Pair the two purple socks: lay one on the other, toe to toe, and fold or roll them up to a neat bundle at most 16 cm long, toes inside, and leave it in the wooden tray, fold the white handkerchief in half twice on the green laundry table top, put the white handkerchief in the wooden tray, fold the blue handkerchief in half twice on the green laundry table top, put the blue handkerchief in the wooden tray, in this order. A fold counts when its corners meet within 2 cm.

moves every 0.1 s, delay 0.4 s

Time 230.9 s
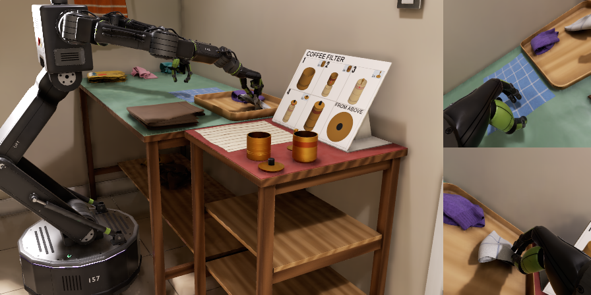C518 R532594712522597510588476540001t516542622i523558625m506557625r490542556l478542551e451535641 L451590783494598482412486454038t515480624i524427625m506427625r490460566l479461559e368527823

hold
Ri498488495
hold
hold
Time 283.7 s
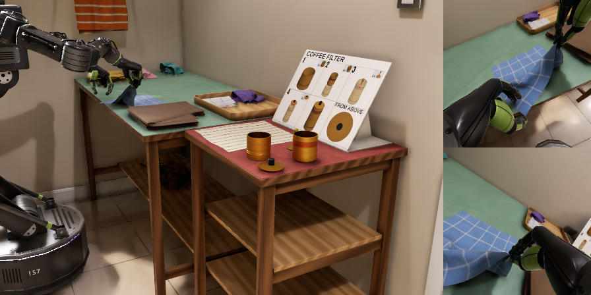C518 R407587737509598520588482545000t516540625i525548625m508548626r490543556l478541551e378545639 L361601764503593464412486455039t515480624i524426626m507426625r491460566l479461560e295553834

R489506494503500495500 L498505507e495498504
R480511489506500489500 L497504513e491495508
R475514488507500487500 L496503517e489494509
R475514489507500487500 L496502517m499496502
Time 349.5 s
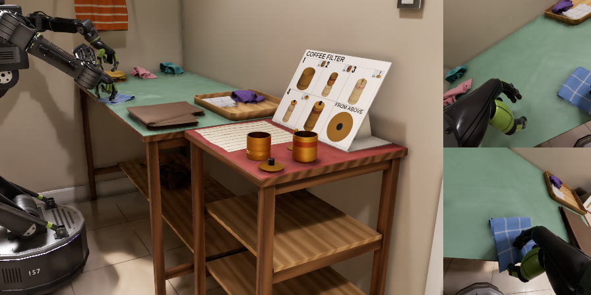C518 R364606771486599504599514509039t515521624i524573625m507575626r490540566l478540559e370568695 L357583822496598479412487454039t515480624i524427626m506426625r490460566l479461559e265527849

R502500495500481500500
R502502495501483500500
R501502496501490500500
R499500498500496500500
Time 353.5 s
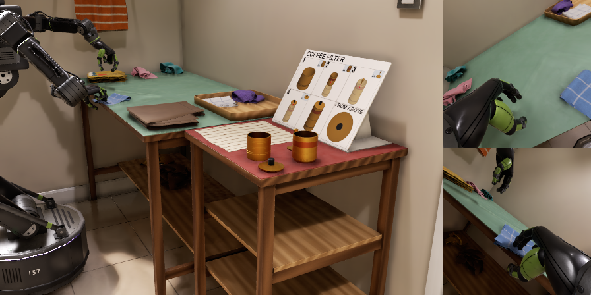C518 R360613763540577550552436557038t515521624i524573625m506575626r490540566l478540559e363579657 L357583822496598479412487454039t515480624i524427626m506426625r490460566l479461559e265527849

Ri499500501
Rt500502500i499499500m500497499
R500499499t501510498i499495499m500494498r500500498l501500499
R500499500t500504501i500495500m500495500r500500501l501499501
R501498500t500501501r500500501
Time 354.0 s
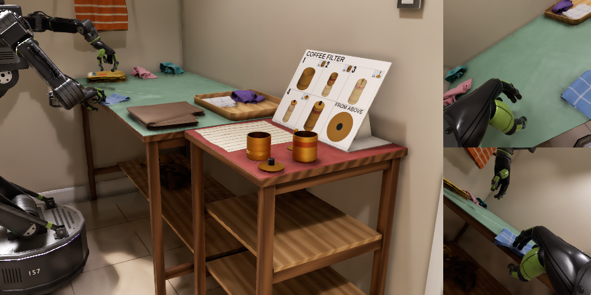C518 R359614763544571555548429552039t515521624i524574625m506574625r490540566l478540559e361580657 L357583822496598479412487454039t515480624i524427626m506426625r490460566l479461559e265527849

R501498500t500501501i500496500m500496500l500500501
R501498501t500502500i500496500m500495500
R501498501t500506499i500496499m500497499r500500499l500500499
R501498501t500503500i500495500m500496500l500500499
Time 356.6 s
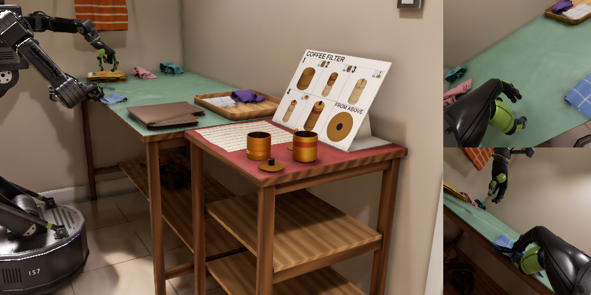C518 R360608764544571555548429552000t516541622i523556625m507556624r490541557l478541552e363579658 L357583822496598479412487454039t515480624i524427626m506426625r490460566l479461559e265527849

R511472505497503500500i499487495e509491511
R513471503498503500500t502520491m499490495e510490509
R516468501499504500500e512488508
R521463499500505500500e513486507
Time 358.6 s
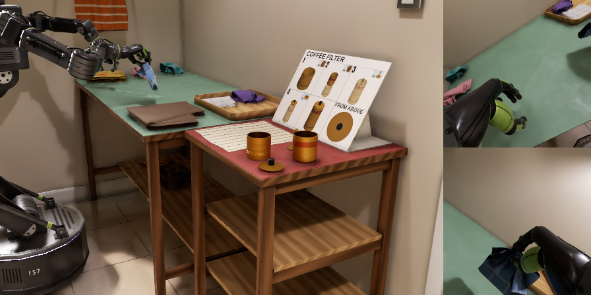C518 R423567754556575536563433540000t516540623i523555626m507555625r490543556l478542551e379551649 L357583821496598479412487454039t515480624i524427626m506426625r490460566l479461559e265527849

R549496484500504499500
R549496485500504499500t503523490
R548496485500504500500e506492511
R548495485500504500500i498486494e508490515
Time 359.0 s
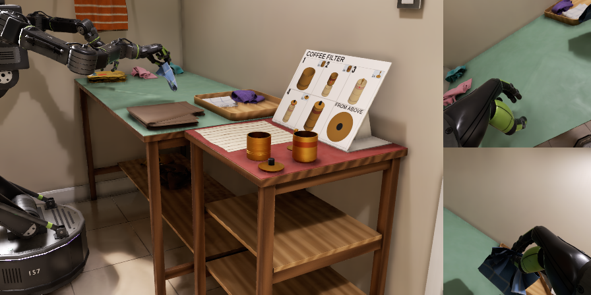C518 R445566747558574533565433536000t515540623i523555626m506555625r490543556l478542551e380547648 L357583821496598479412487454039t515480624i524427626m506426625r490460566l479461559e265527849

R536497488500503499500e506493513
R516498495
hold
hold
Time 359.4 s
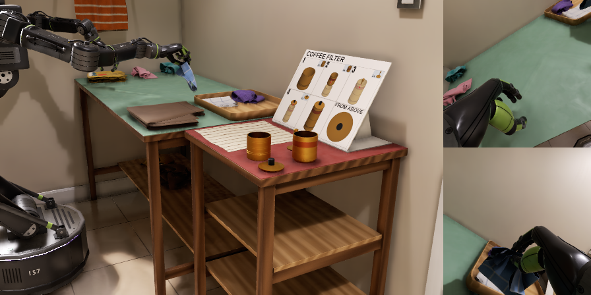C518 R467565740560575529567433532000t515540623i523555626m506555625r490543556l478542551e383544653 L357583821496598479412487454039t515480624i524427626m506426625r490460566l479461559e265528849

hold
hold
hold
R499499500
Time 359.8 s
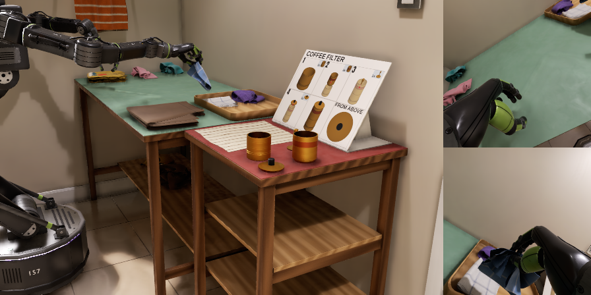C518 R474564738561574528567433531000t516540623i525555626m506555625r490543556l478542551e384543654 L357583821496598479412487454039t515480624i524427626m506426625r490460566l479461559e265527849

R498499501
hold
R499499500
hold
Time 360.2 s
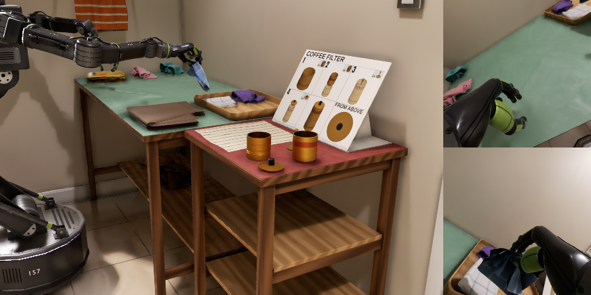C518 R474564738561574528567433531000t516540623i525555626m506555625r490543556l478542551e384543654 L357583821496598479412487454039t515480624i524427626m506426625r490460566l479461559e265528849

hold
hold
hold
hold
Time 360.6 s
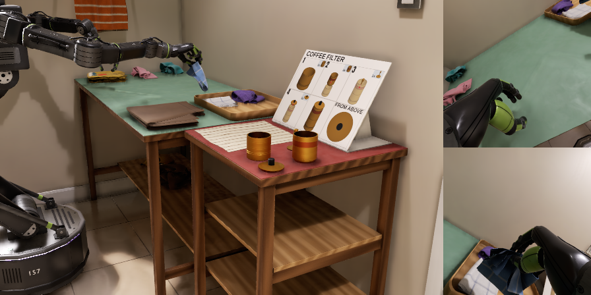C518 R474564738561574528567433531000t516540623i525555626m506555625r490543556l478542551e384543655 L357583821496598479412487454039t515480624i524427626m506426625r490460566l479461559e265528849

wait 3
B501499500
B506495500
B514488500
R502501498500500501500 B524479499
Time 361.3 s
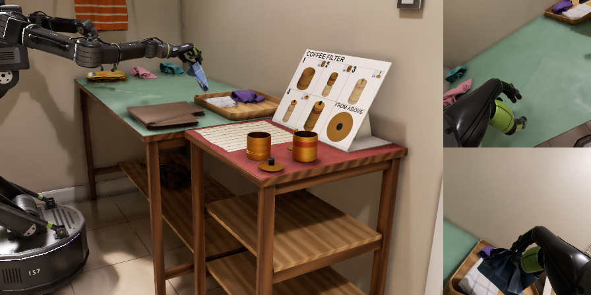C518 R474564738561574528567433531000t516540623i525555626m506555625r490543556l478542551e384543655 L357583821496598479412487454039t515480624i524427626m506426625r490460566l479461559e265528849

L504500497500500501500 B532472499
B540466499
B545461499
B547459498
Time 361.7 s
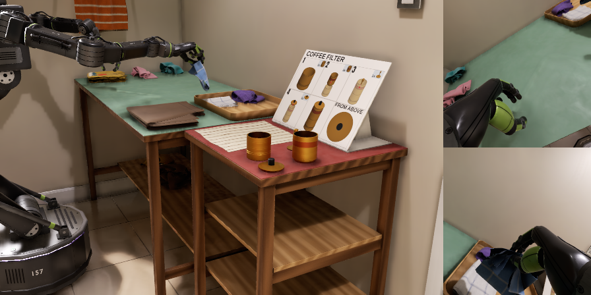C518 R478564738561574528567433531000t516540623i525555626m506555625r490543556l478542551e387543654 L361583821497598478412487454039t515480624i524427626m506426625r490460566l479461559e269528849

B548458498
B547460499
B543463499
B538467499
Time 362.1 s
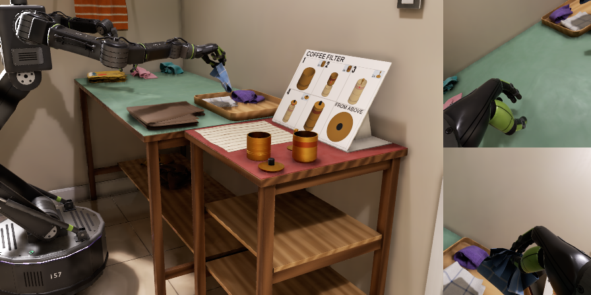C518 R502565730561575527568433531000t516540623i525555626m506555625r490543556l478542551e408543648 L386583814496598478412486455039t515480624i524427626m506426625r490460566l479461559e291528844

B532472499
B523480500
B513488500
hold
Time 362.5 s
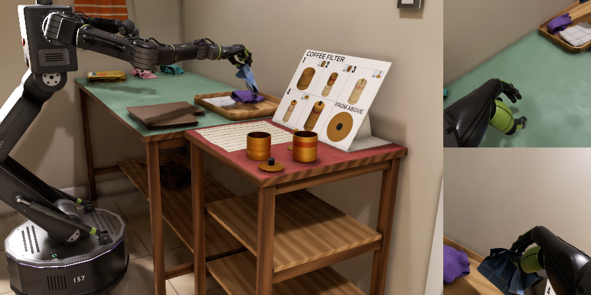C518 R530565723561575527568433531000t516540623i525555626m506555625r490543556l478542551e439543640 L414583807496598479412486455039t515480624i524427626m506426625r490460566l479461559e322527836

hold
hold
hold
hold
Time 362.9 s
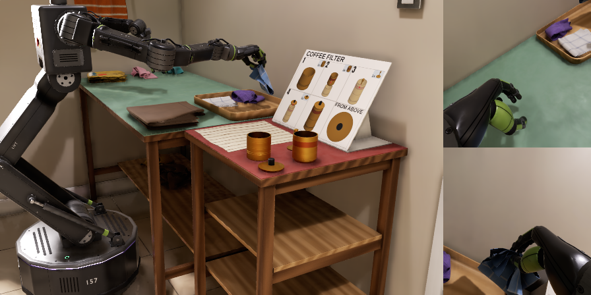C518 R539565720561575527568433531000t516540623i525555626m506555625r490543556l478542551e448543637 L423583804496598479412486455039t515480624i524427626m506426625r490460566l479461559e330527834

hold
hold
hold
hold
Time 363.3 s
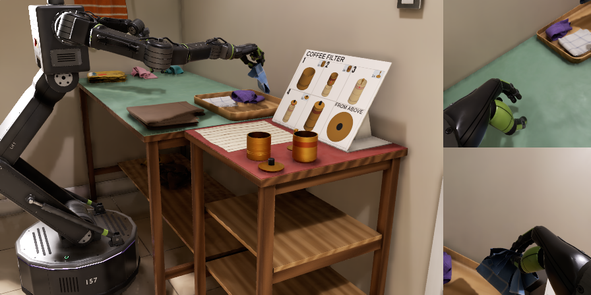C518 R538564721561574527568433531000t516540623i525555626m506555625r490543556l478542551e447543638 L422583805496598478412486455039t515480624i524427626m506426625r490460566l479461559e330527834

L499499500
hold
hold
hold
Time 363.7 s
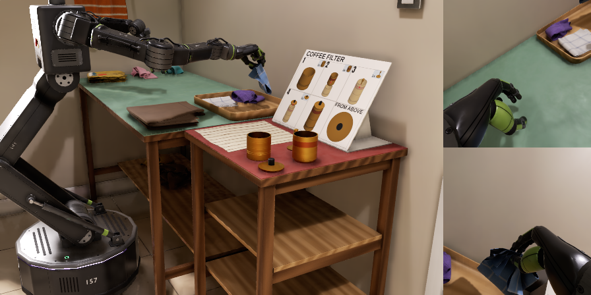C518 R538564720561574527568433531000t516540623i525555626m506555625r490543556l478542551e447543638 L422583805496598478412486455039t515480624i524427626m506426625r490460566l479461559e331527834

hold
R498511499500495500500
R497523498500491500500
R497529497500489501500
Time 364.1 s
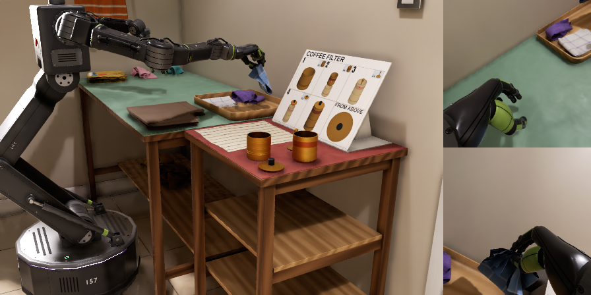C518 R539565720561574527568433531000t516540623i525555626m506555625r490543556l478542551e447543638 L422583805496598478412486455039t515480624i524427626m506426625r490460566l479461559e331528834

R496527497500489501500
R495524496499491501500
R494519496499494502500
R491516496499497503500
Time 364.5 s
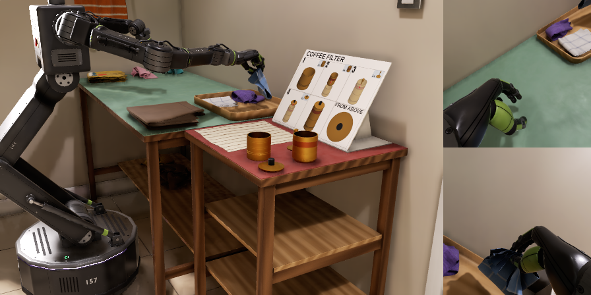C518 R538573720557575534565434538000t516540623i525555626m506555625r490543556l478542551e446546636 L422583805496598478412486455039t515480624i524427626m506426625r490460566l479461559e331528834

R489513495498499504500
R489511494497499504500
R488510494496500504500
R487510494496500505500
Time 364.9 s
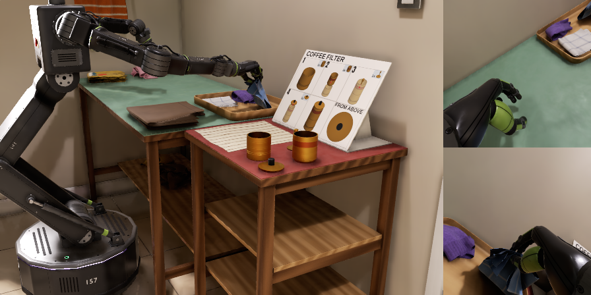C518 R536582719552577538562436545000t516540623i525555626m506555625r490543556l478542551e445548635 L422583805496598478412486455039t515480624i524427626m506426625r490460566l479461559e331528834

R487509494496500505500
R487509493496500505500
R487508493496500506500
R487508493496500506500e502487496
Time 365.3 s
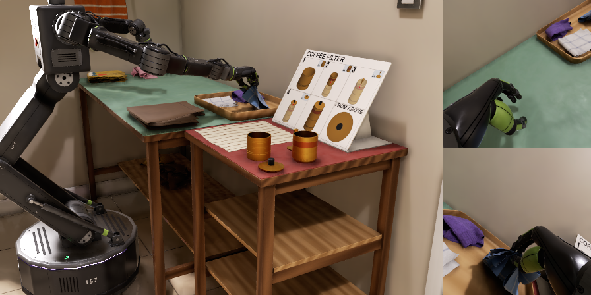C518 R531587717547581534566442548000t516540623i525555626m506555625r490543556l478542551e445547632 L422583805496598478412486455039t515480624i524427626m506426625r490460566l479461559e331528834

R488508494496500505500e502487497
R487509495496500506500
R488508494496500506500
R493504496
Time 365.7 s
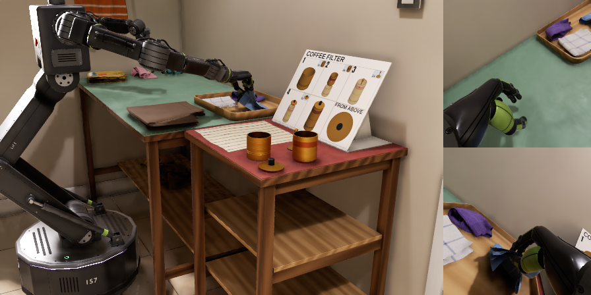C518 R524592713539587529571452552000t516540623i525554625m506555625r490543556l478542551e445541628 L422583805496598478412486455039t515480624i524427626m506426625r490460566l479461559e331527834

R497500498
hold
hold
R499499500
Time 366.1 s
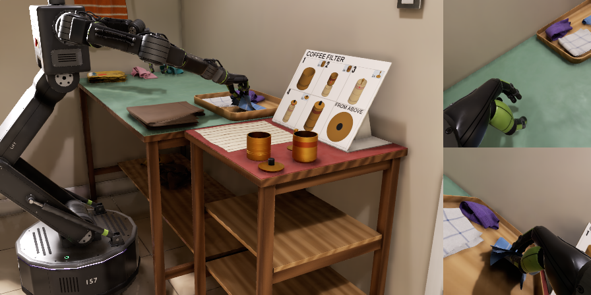C518 R520596711533591524574459554000t516540624i525554625m506555625r490543556l478542551e445538627 L422583805496598478412486455039t515480624i524427626m506426625r490460566l479461559e331528834

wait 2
R496502500
R492505500
R490507500
R491506500
R493507500
R495506500
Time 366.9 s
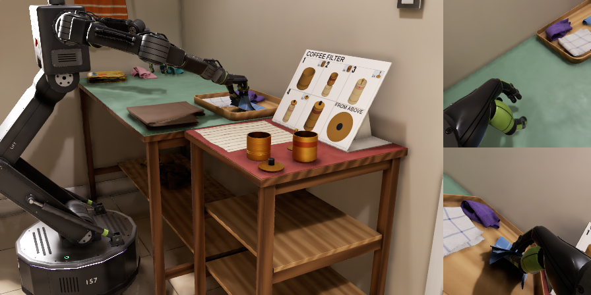C518 R519597711533591524574459554000t516540624i525554625m506555625r490543556l478542551e445539626 L422583805496598478412486455039t515480624i524427626m506426625r490460566l479461559e331528834

R495507499
R496506499
R497507499
R498506500
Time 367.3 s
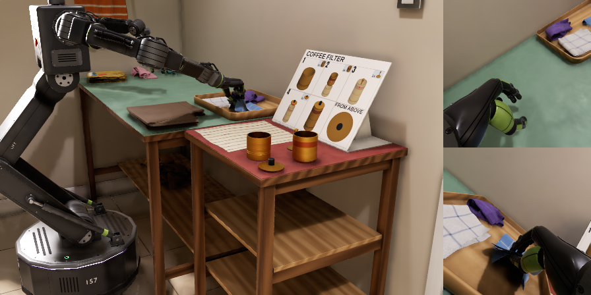C518 R516600712533591524574459554000t516540624i525554625m506555625r490543556l478542551e444542626 L422583805496598478412486455039t515480624i524427626m506426625r490460566l479461559e331528834

hold
R499500500
hold
hold
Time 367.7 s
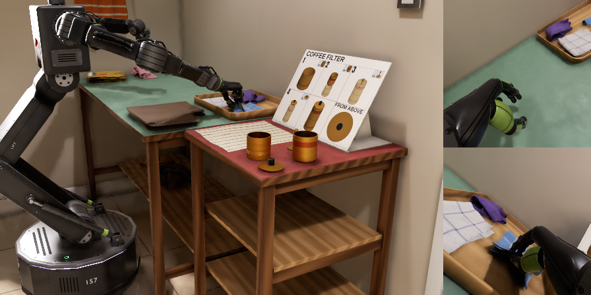C518 R515603711533591524574459554000t516540624i525554625m506555625r490543556l478542551e443544625 L422583805496598478412486455039t515480624i524427626m506426625r490460566l479461559e331528834

hold
hold
hold
R500498499
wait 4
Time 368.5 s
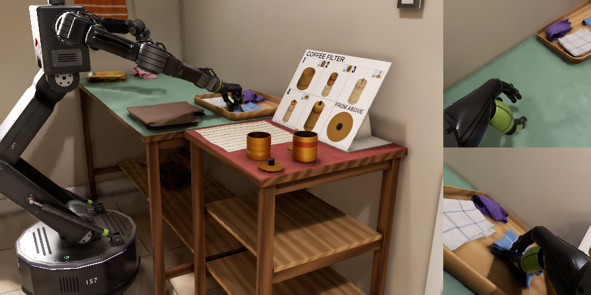C518 R515605711533591524574459554000t516540624i525554625m506555625r490543556l478542551e443545626 L422583805496598478412486455039t515480624i524427626m506426625r490460566l479461559e331528834

Rt502520492i496490496m500491495r500500501
Rt500506497i498500498m500500498r500499502l500500502
Rt499490500i499511500m500511500r500499505l501497505
Rt499483501i500514500m500514500r500498505l501496506
Rt500482502i500513501m500513501l501498506
Rt500491501i500506500m500506501r500500502
Rr500500502
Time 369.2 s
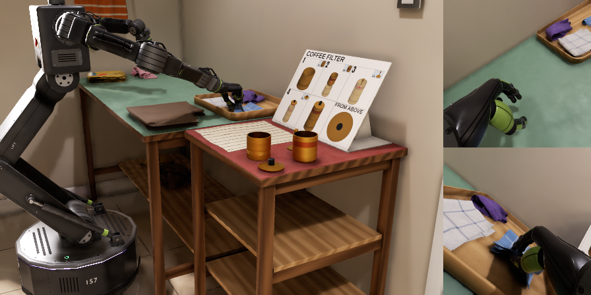C518 R515604711533591524574459554004t515540623i523558625m506558624r490542558l478541553e443544626 L422583805496598478412486455039t515480624i524427626m506426625r490460566l479461559e331528834

Rr500500502
R498498499498500502500r500500502
R495498497496500505500r500500502
R493497496494499507500
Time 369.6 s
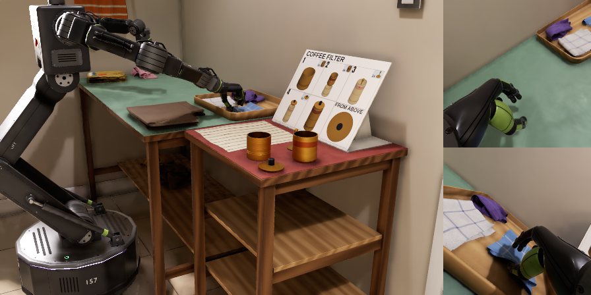C518 R515604711533591524574459554032t515523625i523570625m506571626r490541563l479539559e443544626 L422583805496598478412486455039t515480624i524427626m506426625r490460566l479461559e331528834

R493495495493500509500r500499501
R494490496493500509500t500497500i500503500m500503500
R495487497494500508500e507472508
R496481498495502508500
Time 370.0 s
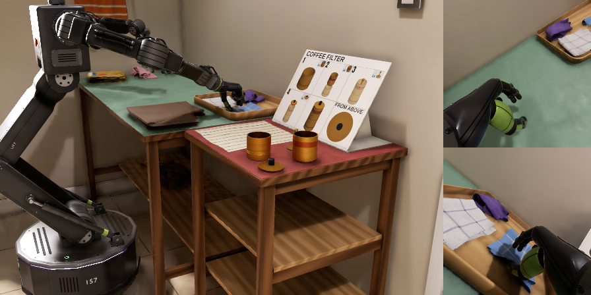C518 R513604710528594521576465555032t515523625i523570625m506571626r490541565l479539559e444542626 L422583805496598478412486455039t515480624i524427626m506426625r490460566l479461559e331528834

R497474499495504507500
R498470499495506506500 L499499499
R498468500495506506500
R498474500497505505500
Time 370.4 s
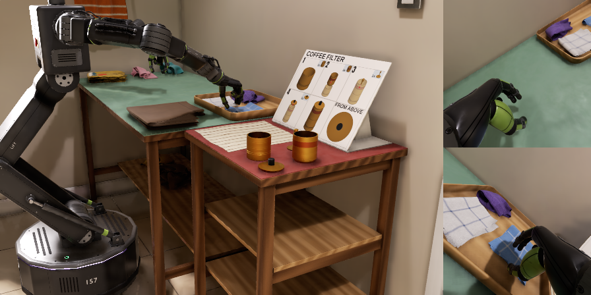C518 R511599709515598511580482557038t515521625i523573625m506573626r490540566l479539559e447528629 L422583805496598478412486455039t515480624i524427626m506426625r490460566l479461559e331528834

R499488500
R499497499
hold
R500499499500500500500
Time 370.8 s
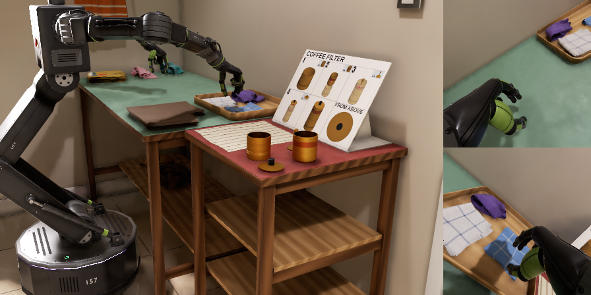C518 R510587709508600505585491552038t515520625i523573625m506573626r490540566l479539559e448522630 L422583805496598478412486455039t515480624i524427626m506426625r490460566l479461559e331528834

hold
R499499500
R492497495t500489500i500511500m500511500
R480494486501501498500t500488500i500512500m500512500
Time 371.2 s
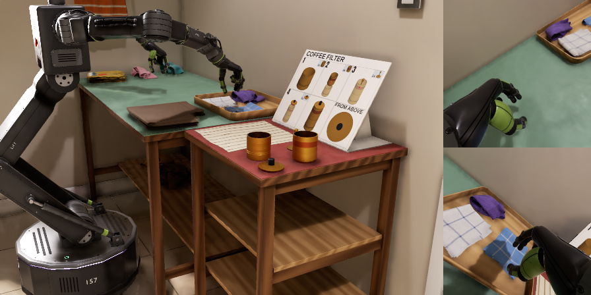C518 R510586708506600504586493550038t515520625i523573625m506573626r490540566l479539559e448520630 L422583805496598478412486455039t515480624i524427626m506426625r490460566l479461559e331528834

R471491478502502497500
R468491476502502497500e484498468
R468492477501502497500e483497470
R469493478501502497500
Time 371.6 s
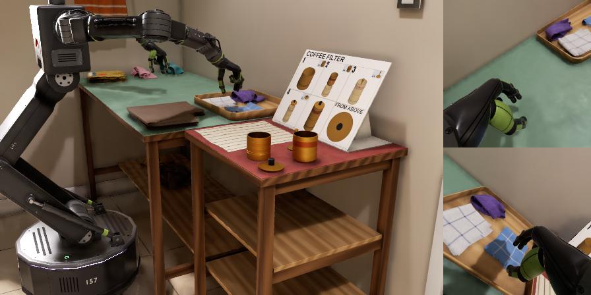C518 R508586707507600504586492550050t515515625i523579626m506580626r490540566l479539559e447520629 L422583805496598478412486455039t515480624i524427626m506426625r490460566l479461559e331528834

R469493477502501498500
R468492477502501498500
R475494482501501498500
R488497492
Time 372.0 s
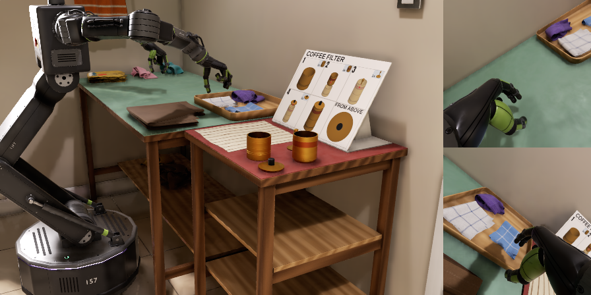C518 R493582696513599506587486547062t515508625i523585625m506585626r490540566l479539559e438520612 L422583805496598478412486455039t515480624i524427626m506426625r490460566l479461559e331528834

hold
hold
hold
hold
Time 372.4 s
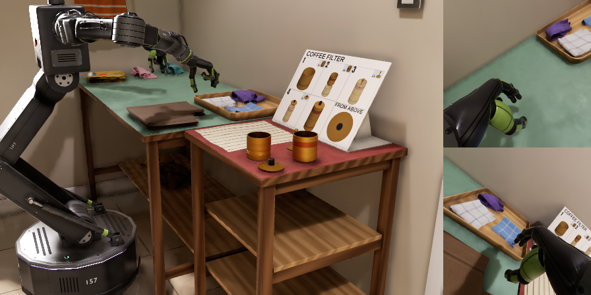C518 R483580689516598508587482545062t515508625i523585625m506585626r490540566l479539559e430521602 L422583804496598479412486455039t515480624i524427626m506426625r490460566l479461559e331528834

hold
R498499499
R499499499
hold
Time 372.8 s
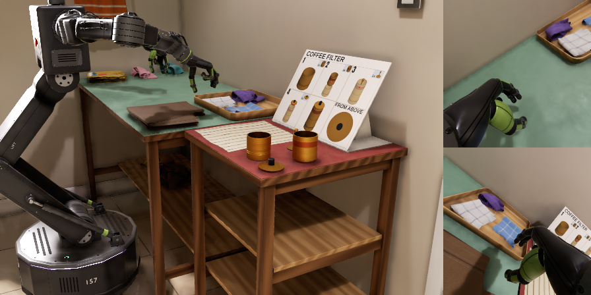C518 R483580689515598508587483545062t515508625i523585625m506585626r490540566l479539559e431521602 L422583805496598478412486455039t515480624i524427626m506426625r490460566l479461559e331528834

hold
hold
hold
hold
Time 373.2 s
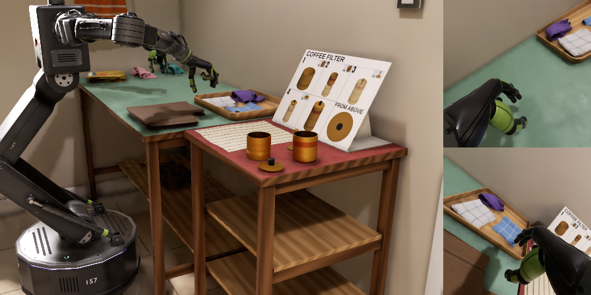C518 R483580689515598508587483545062t515508625i523585625m506585626r490540566l479539559e430521602 L422583805496598478412486455039t515480624i524427626m506426625r490460566l479461559e331528834

hold
hold
hold
hold
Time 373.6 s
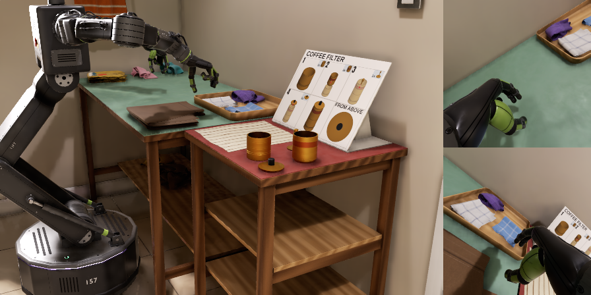C518 R483580689515598508587483545062t515508625i523585625m506585626r490540566l479539559e430521602 L422583805496598478412486455039t515480624i524427626m506426625r490460566l479461559e331528834

hold
hold
hold
hold
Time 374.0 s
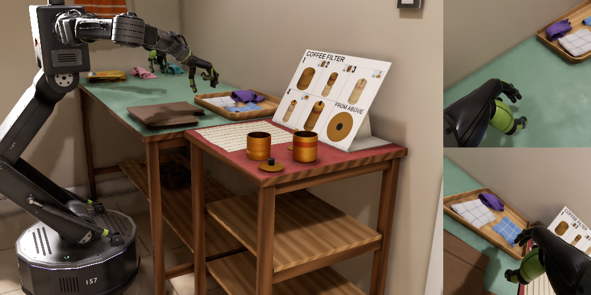C518 R483580689515598508587483545062t515508625i523585625m506585626r490540566l479539559e430521602 L422583805496598478412486455039t515480624i524427626m506426625r490460566l479461559e331528834

done
